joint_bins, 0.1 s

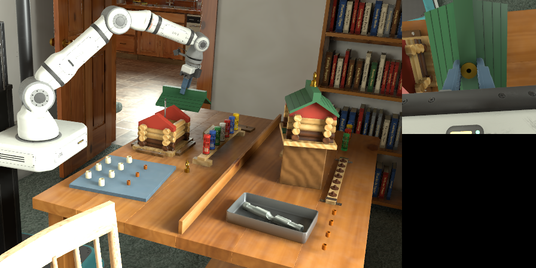R joints -42 43 66 11 81 47, 494 451 179, -25 3 -97, 13 99 0, 24. Torso joints 417. Base. Camera 1018 -1492 654, -21 93 -32, 97 24 6

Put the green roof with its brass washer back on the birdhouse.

129 124 124 125 136 120 0 128 128 128 128
